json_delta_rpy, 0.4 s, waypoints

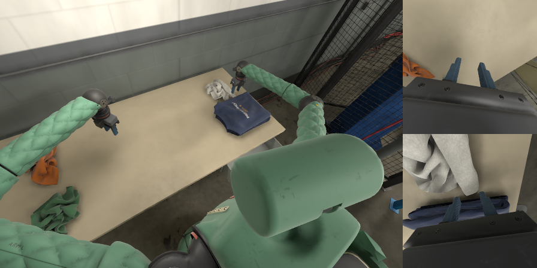R 808 -687 881, 0 0 -100, 0 -100 0, 45. L 753 217 1063, 0 0 -100, -86 -50 0, 40. Base. Camera 113 201 1828, 43 -38 -82, -56 -83 9

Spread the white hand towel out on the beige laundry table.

{"right": {"position": {"x": 3.9, "y": 0.2, "z": -55.1}, "rotation": {"roll": -0.1, "pitch": -0.2, "yaw": 0.0}}, "left": {"position": {"x": 0.0, "y": -0.1, "z": -0.1}}}
